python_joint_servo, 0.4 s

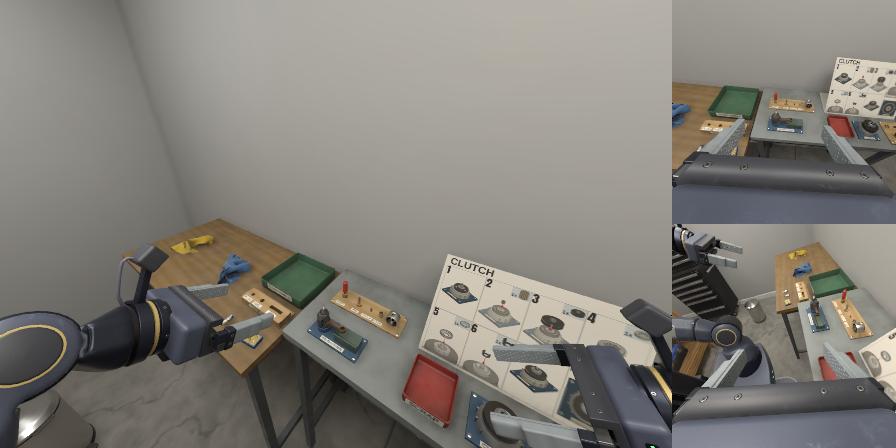R joints -45 -9 -28 107 33 73 109, 309 -58 1226, -3 84 -54, 98 -8 -17, 110. L joints 16 -62 -8 117 7 64 143, 201 328 1258, 87 -4 -49, -5 -100 0, 110. Torso joints 511. Base. Camera 48 47 1554, 76 46 -46, 52 -86 0
right.servo_j([-0.782, -0.159, -0.487, 1.873, 0.577, 1.281, 1.909])
right.gripper.move(0.110)
left.servo_j([0.276, -1.090, -0.133, 2.050, 0.126, 1.125, 2.492])
left.gripper.move(0.110)
torso.move(0.511)
base.move(0.000, 0.000, 0.000)

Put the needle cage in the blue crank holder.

right.servo_j([-0.782, -0.160, -0.487, 1.874, 0.577, 1.281, 1.908])
left.servo_j([0.274, -1.041, -0.104, 2.048, 0.135, 1.077, 2.480])
